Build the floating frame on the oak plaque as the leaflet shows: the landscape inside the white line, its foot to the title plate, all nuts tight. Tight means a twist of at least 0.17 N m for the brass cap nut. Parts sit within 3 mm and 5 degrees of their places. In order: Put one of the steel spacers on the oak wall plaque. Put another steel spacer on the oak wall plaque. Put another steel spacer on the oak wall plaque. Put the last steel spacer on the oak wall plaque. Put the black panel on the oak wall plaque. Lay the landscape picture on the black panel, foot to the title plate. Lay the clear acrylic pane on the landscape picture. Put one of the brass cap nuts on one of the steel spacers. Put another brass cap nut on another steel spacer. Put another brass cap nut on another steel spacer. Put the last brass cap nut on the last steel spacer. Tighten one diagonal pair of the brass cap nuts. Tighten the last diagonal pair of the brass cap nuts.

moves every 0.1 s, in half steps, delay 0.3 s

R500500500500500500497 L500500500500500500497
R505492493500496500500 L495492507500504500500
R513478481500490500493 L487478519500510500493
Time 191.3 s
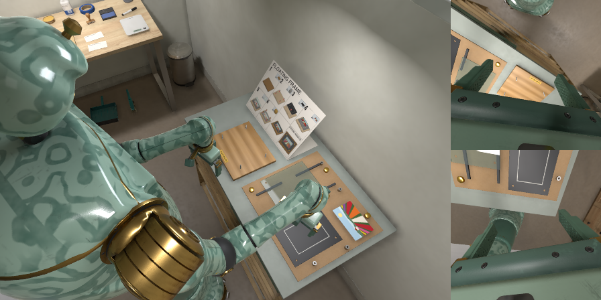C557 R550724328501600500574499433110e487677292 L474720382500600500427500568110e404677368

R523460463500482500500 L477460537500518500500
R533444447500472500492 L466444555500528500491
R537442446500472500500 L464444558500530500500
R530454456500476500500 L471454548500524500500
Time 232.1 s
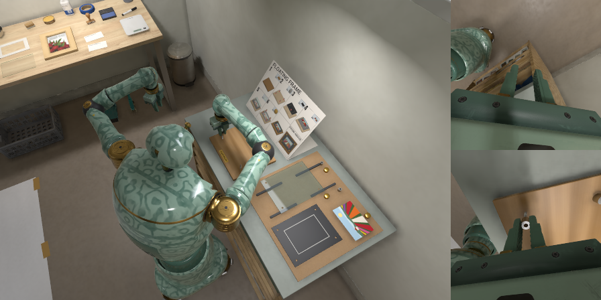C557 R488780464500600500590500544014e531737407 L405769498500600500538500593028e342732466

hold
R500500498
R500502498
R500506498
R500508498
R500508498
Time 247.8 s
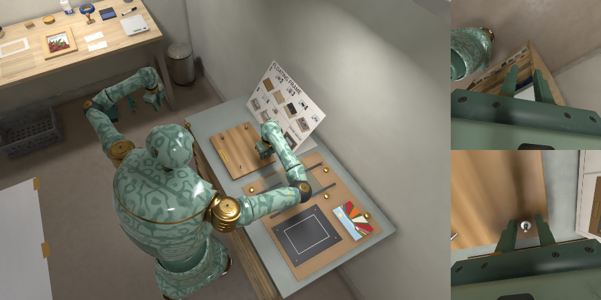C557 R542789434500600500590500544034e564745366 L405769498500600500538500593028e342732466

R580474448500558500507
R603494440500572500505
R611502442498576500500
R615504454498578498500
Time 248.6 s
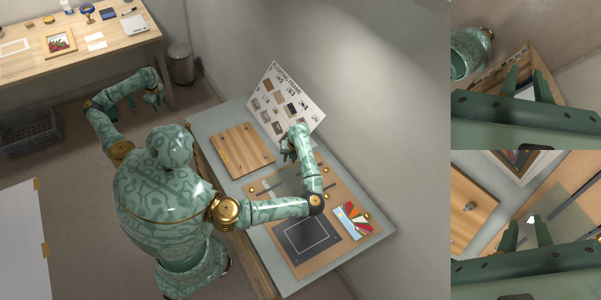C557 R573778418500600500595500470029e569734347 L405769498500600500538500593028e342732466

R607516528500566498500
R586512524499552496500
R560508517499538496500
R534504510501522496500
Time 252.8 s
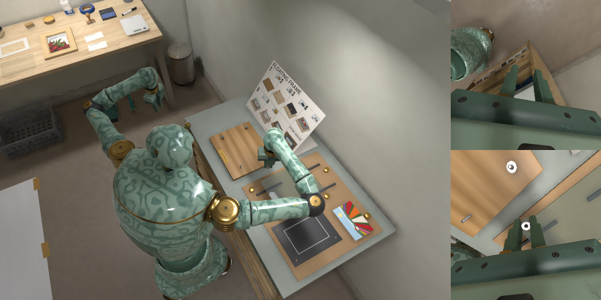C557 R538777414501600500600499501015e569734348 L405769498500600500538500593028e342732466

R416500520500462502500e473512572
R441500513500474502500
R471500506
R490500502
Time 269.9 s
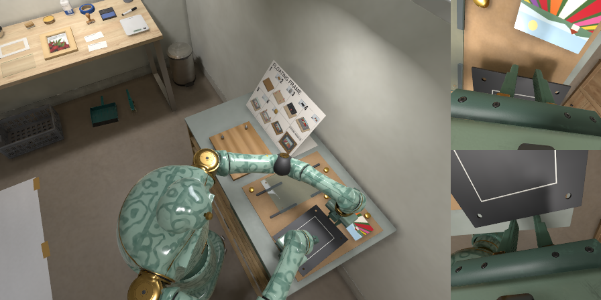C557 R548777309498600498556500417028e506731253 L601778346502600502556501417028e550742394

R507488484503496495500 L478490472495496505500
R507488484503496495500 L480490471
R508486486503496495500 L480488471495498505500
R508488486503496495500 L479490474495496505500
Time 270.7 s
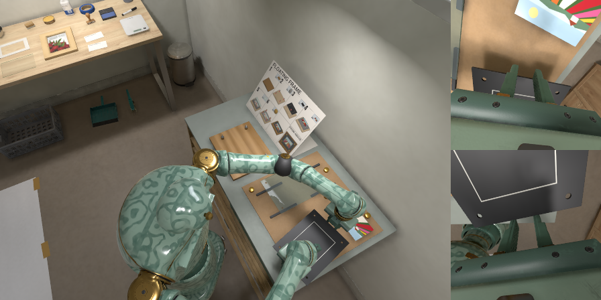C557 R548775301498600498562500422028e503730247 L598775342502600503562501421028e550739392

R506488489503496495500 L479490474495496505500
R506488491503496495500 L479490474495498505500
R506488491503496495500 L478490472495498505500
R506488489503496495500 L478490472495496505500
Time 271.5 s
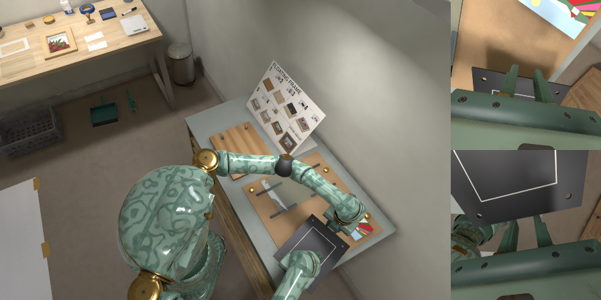C557 R549772292498600498568500427028e501729241 L595772336502600503568501427028e550736389

R506488491503496495500 L476490472495496505500
R506488499 L479492475
hold
hold
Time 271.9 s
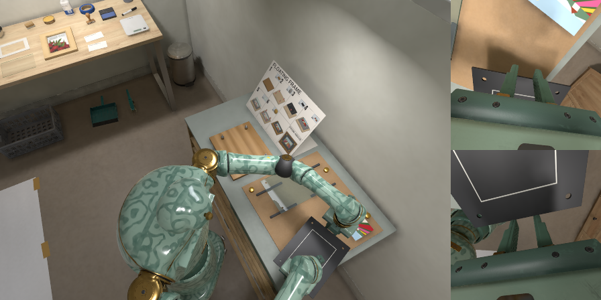C557 R549770288498600498571499429028e499729239 L594770334502600503570501429028e550734388

R506496509
B500500501
R506494509505500495500 B500500503
hold
hold
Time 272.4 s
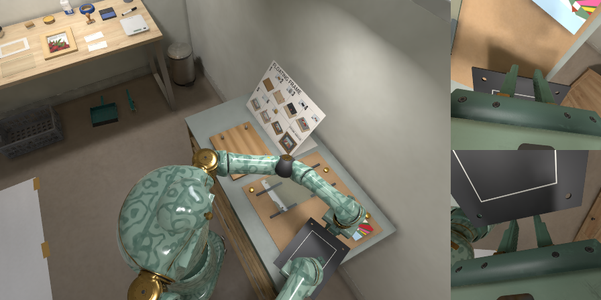C557 R549770287498600497571499430028e499729238 L594770334502600503571501429028e550734388

B500500501
B500499502
B500499503
B500500504
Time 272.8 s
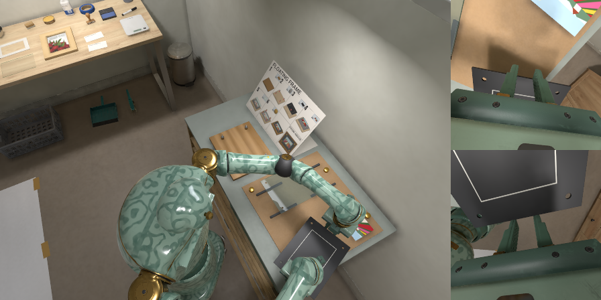C557 R549770287499600498572499430028e500729239 L594770335502600503571501430028e550734388

B500500505
B500499507
B501499508
B501499508
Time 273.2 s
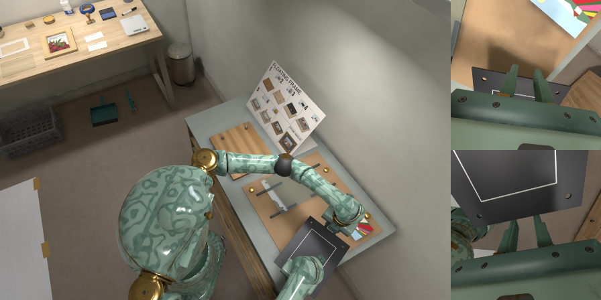C557 R550770289499600498572499431028e501729239 L594770336502600503572501431028e549734390

B500499509
B500499510
B500499511
B501499512
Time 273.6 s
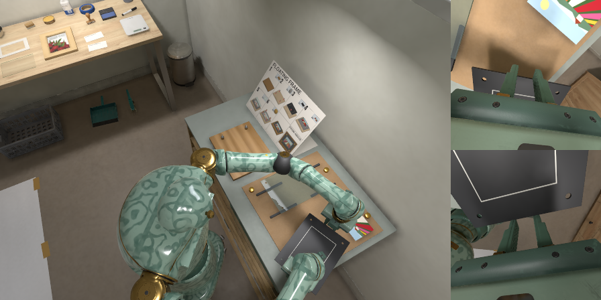C557 R551770291499600498574500433028e503729241 L594770340502600504574501433028e548734392

B501499513
B500498513
L486498482493502505500 B500498514
R502494512 L484496483 B501499515
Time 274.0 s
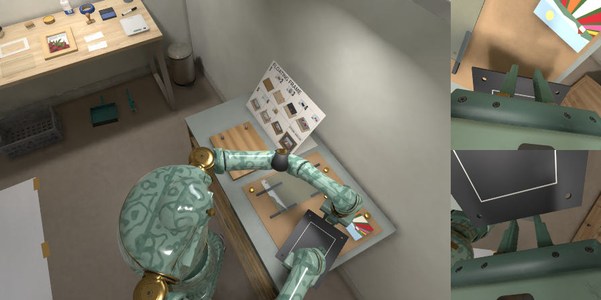C557 R553770295499600498576500436028e507729243 L594770345502600504576501435028e547734396

B501499516
B500498516
B500498516
B501498517
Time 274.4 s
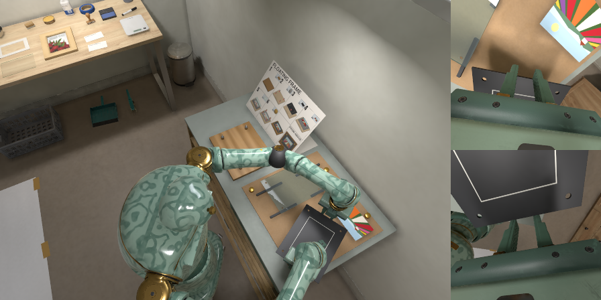C557 R555770299499600498579499438028e510729245 L593770351501600503578501438028e545734399

B501498518
B501498518
B501498518
L488496480 B500498518
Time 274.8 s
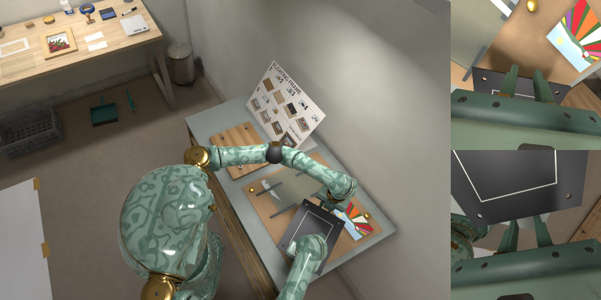C557 R557770305499600498582499443028e516729249 L593770359501600503582501443028e541734405

B500498518
B501498519
B501498519
B501498518
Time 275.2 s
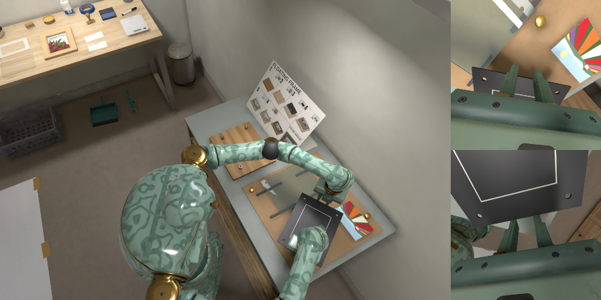C557 R559770311499600498585499447028e520729253 L591770367501600503585501447028e537734410

B501498518
B500498518
B500498519
B501499518
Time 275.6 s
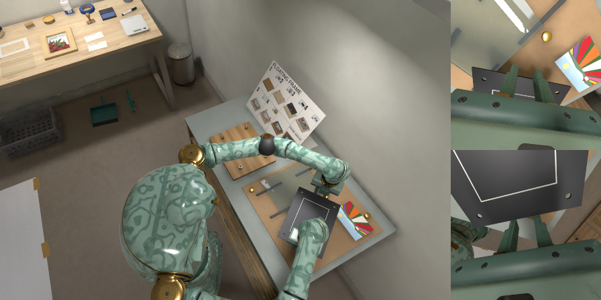C557 R560770317499600498588499452028e525729257 L590770375501600503588501452028e534734415

B501499518
B500498517
B500498516
B501498516
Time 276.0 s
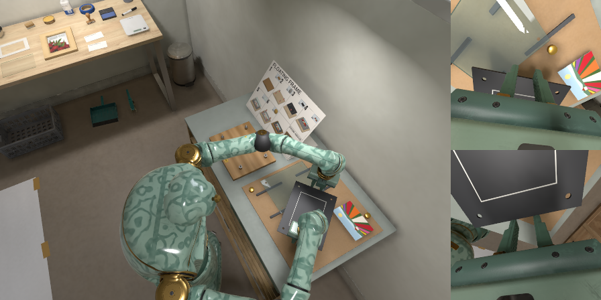C557 R561770324499600497590499457028e530729262 L588770383500600503590501456028e530734420

B501498516
B501498515
B500499514
B500499513
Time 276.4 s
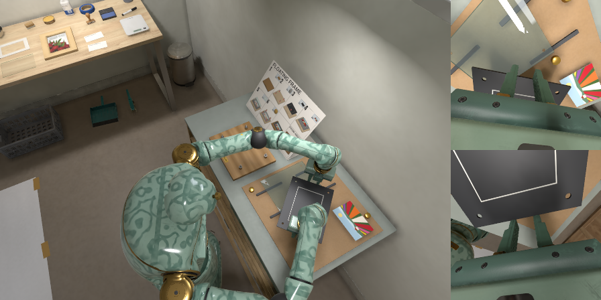C557 R562770329500600497592499461028e533729266 L586770389500600503592501461028e526734423

B500499513
B501499512
B501499511
B500499510
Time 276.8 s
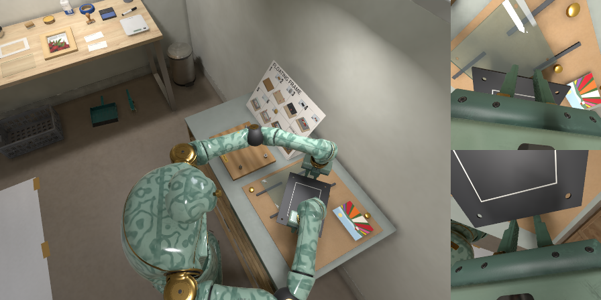C557 R562770334500600497594499465028e536729269 L584770395500600503593501464028e522734427

B500499510
B500499509
B500499507
B500499506
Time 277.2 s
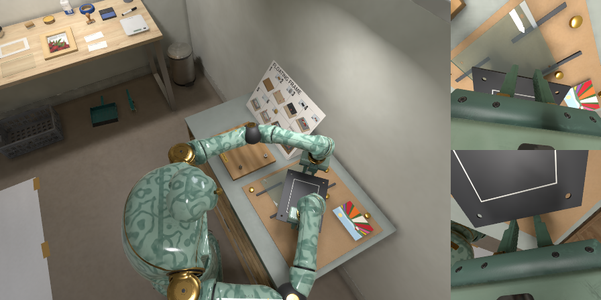C557 R562770338500600497595499468028e539729272 L582770399500600503595501467028e520734429

B501499505
B501500504
B500500503
B500500502
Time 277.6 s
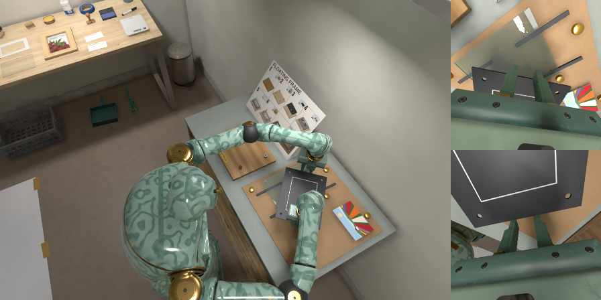C557 R562770340500600497595499469028e540729274 L581770402500600503595501469028e518734430

hold
B500500501
B500499502
B500499502
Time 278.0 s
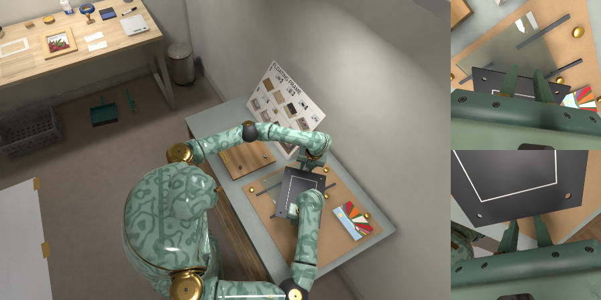C557 R563770341500600497595499470028e540729275 L581770403500600503595501470028e517734431

hold
B500500501
B500500502
B500500504
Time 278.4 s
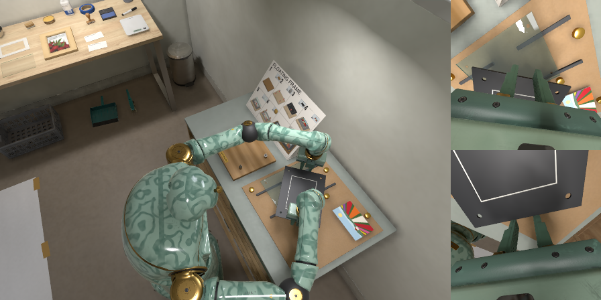C557 R563770341500600497596499471028e541729275 L580770403500600503595501470028e517734431

B500500505
B500500505
B500499506
B500499507
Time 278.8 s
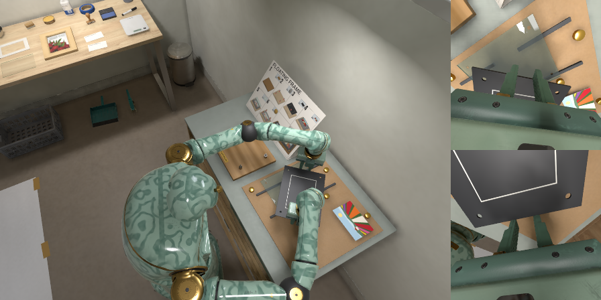C557 R563770342500600497596499472028e541729276 L580770405500600503596501471028e516734432

B500499508
B501499509
B501499511
B500499511
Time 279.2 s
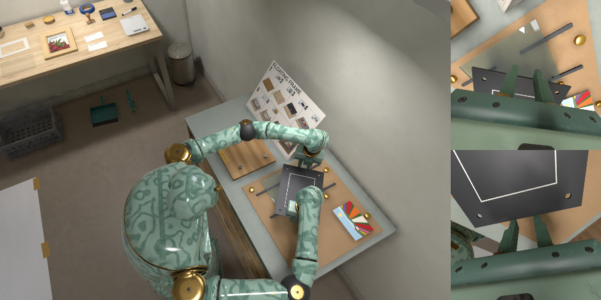C557 R562770345500600497596499473028e542729278 L578770407500600503596501473028e514734433

B500499512
B501499513
B501498514
B500498514
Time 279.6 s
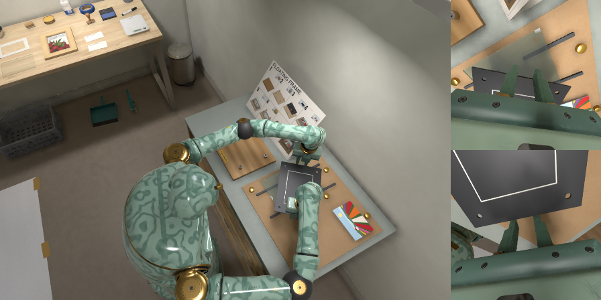C557 R562770348500600497597500476028e544729280 L577770411500600503597501476028e512734435

B500498515
B501499516
B501499516
B500498516
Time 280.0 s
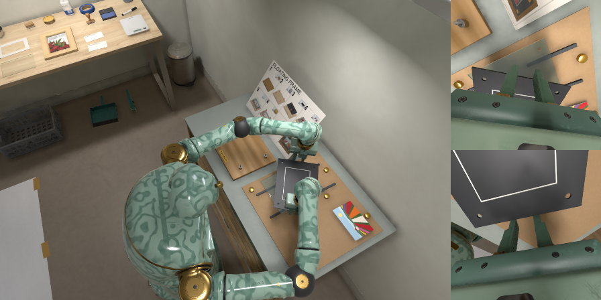C557 R562770353500600497598499481028e547729285 L573770417500600503598501480028e507734438

B500498517
B501498518
B501498518
B501498518
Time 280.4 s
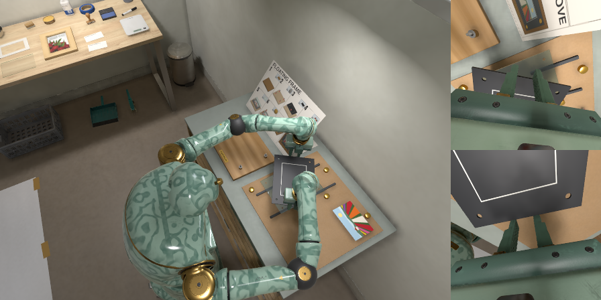C557 R561770359500600497599499486028e550729290 L569770423499600503599501485028e502734441

B501498518
B500498519
B500498519
B501498518
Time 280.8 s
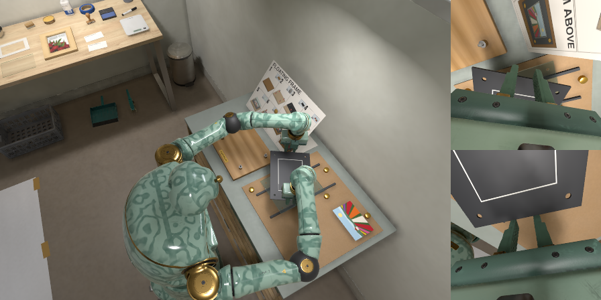C557 R560770365500600497600499491028e552729296 L565770430499600503600501490028e497734444

B501498518
B501498518
B501498519
B500498519
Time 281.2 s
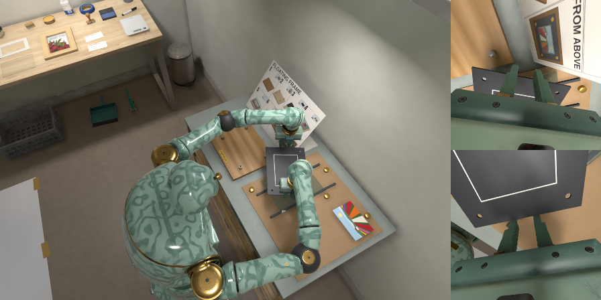C557 R559770372500600497600499496028e555729302 L560770436499600503600501496028e491734447

B500498518
B501499517
B501499517
B500498516
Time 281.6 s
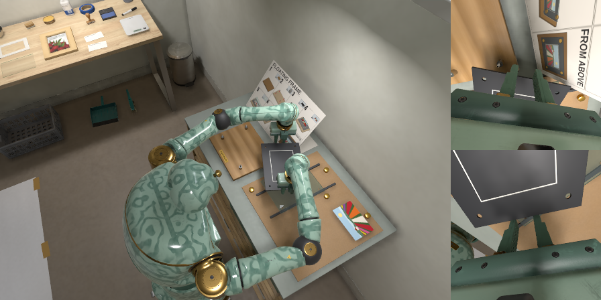C557 R557770378501600497600499502028e557729308 L554770442499600503600501501028e486734449

B500498516
B501498515
B501498515
B501499515
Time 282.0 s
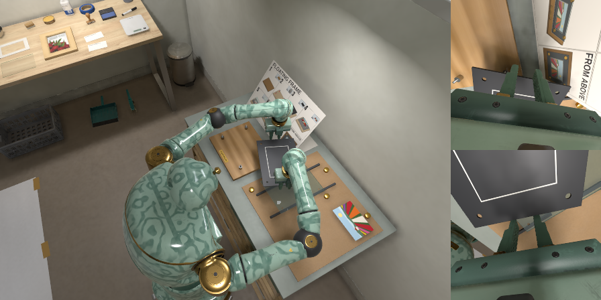C557 R555770383501600498600499507028e558729313 L549770447499600503600501506028e480734451

B500499514
B500499513
B500499512
B501499511
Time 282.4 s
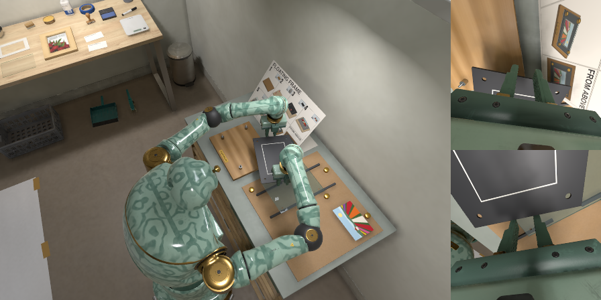C557 R553770388501600498599499511028e559729318 L545770452499600503599501510028e476734453

B501499510
B500499509
B500499508
B500499507
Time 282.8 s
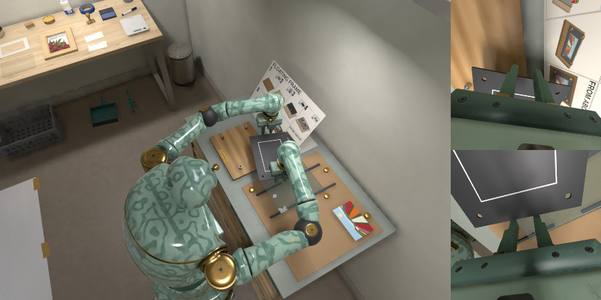C557 R552770392501600498599499514028e560729322 L541770455499600503599501514028e472734454

B500499506
B500499505
B500500504
B500500503
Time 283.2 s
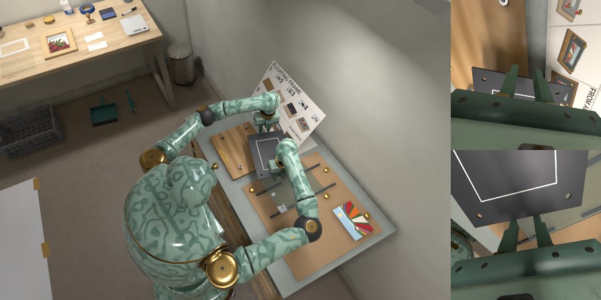C557 R550770393501600498599499516028e560729324 L539770457498600503599501516028e470734454

hold
B500500502
B501499508
B501497522
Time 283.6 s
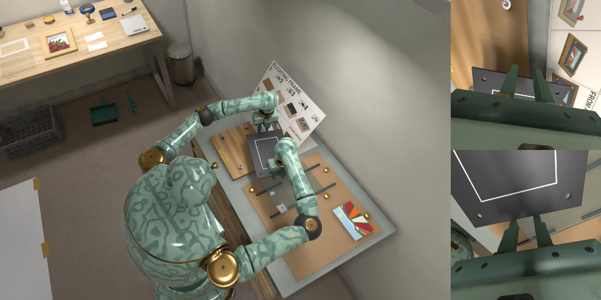C557 R550770395501600498599499517028e560729326 L537770458498600503599501517028e468734454

B501496539
B502495553
B503494562
B503493565
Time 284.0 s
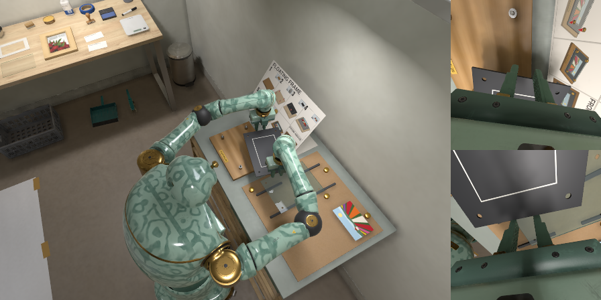C557 R547770401501600498597500523028e561729333 L530770463498600503597501523028e461734455

B502493561
B502494552
B501496537
B501498519
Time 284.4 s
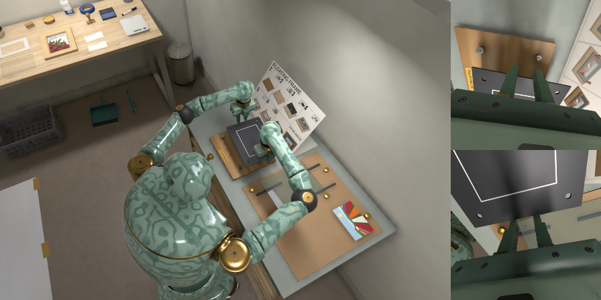C557 R534770419501600498591500540028e561729354 L507770477498600502592501540028e441734457

hold
hold
hold
hold
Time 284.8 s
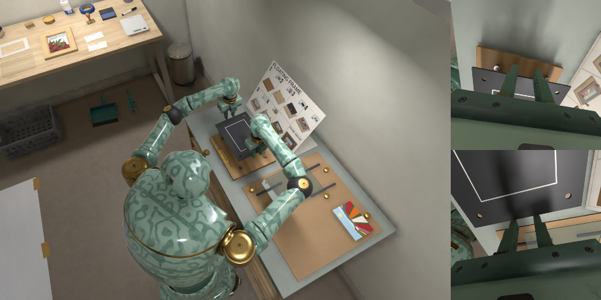C557 R528770425502600498588499547028e560729362 L497770481498600502589501546028e433734456

hold
hold
R493498505 L512502479
R494506501 L514510475
R491510498504504501500 L517518472493504497500
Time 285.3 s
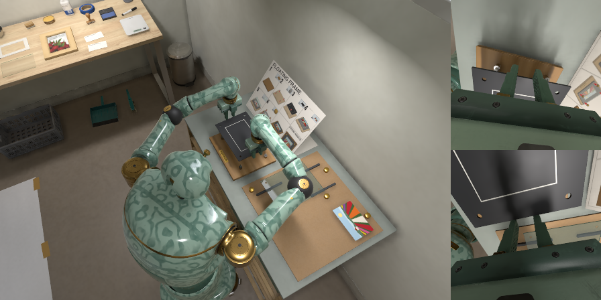C557 R529770424502600498588499547028e560729362 L497770481498600502589501546028e433734456

R493514495 L519522470
R495514495 L519524470493504495500
R493518495507504503500 L519524470493504495500
R491520498 L517524470
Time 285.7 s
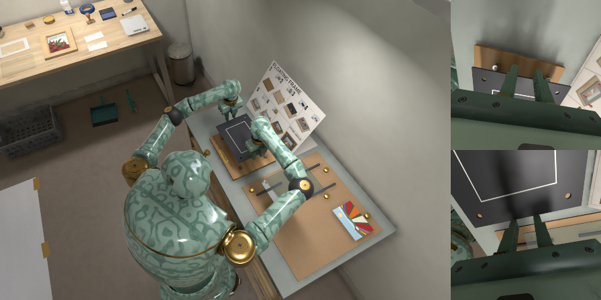C557 R529773422502600498589499545028e561730361 L498773479497600502589501545028e433736456

R492520500 L515526473
R493520503 L514524475
R491520508 L512522479493502497500
R491514508 L512516479
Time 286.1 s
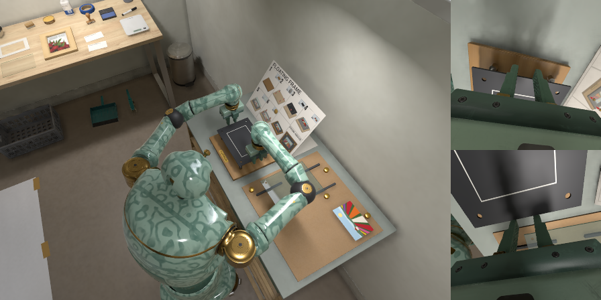C557 R529777420502600498590499544028e563733359 L500778478498600502590501544028e433739456

R491506508 L512508479
hold
hold
hold
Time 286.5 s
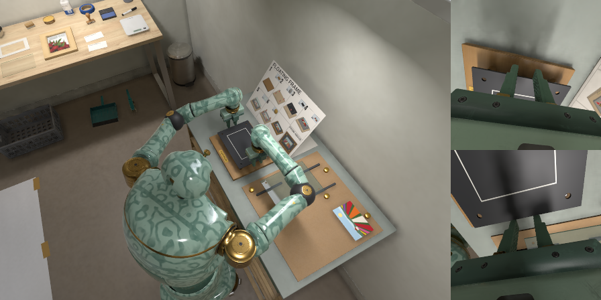C557 R529782420502600498590499544028e563736358 L500783477497600502590501544028e433742455

R492496510 L513502481493502495500
R489500508505502503500 L513506481
R489502508 L512508479
R491504508 L512506479495502497500
R491504508 L512506479
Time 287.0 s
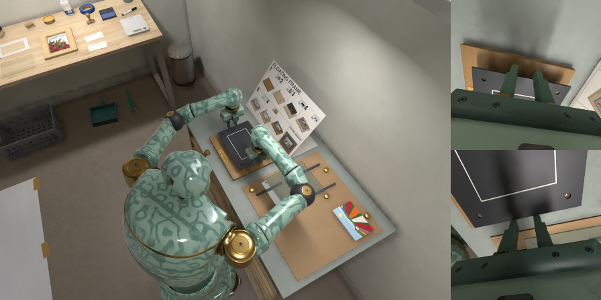C557 R529782420502600498590499544028e563737358 L500784477498600502590501543028e433743455

R491506508 L512506479
R492506510 L513508481493502495500
R492506510 L513508481
R492506510 L512508479
